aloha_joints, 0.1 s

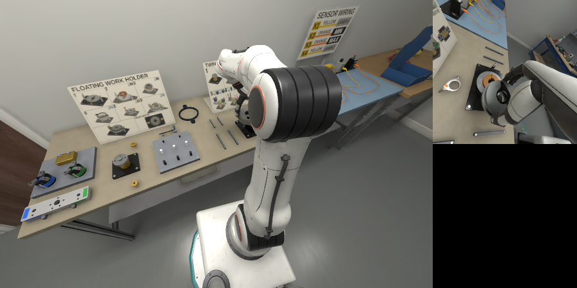R joints 5 10 100 -65 92 80, 554 -181 980, 0 1 -100, -20 -98 -1, 101, tips 21 4 177, 34 126 178, 9 126 178, -14 60 80, -31 59 72. Torso joints 418. Base. Camera 15 137 1478, 60 -15 -78, -24 -97 0
[0.096, 0.181, 1.747, -1.132, 1.606, 1.395, 0.74, 0.021, 0.004, 0.177, 0.034, 0.126, 0.178, 0.009, 0.126, 0.178, -0.014, 0.060, 0.080, -0.031, 0.059, 0.072, 0.418, 0.000, 0.000, 0.000]

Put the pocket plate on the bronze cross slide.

[0.162, 0.289, 1.607, -1.165, 1.718, 1.405, 0.63, 0.023, 0.041, 0.175, 0.033, 0.108, 0.178, 0.008, 0.108, 0.176, -0.014, 0.061, 0.079, -0.030, 0.059, 0.072, 0.418, 0.000, 0.000, 0.000]
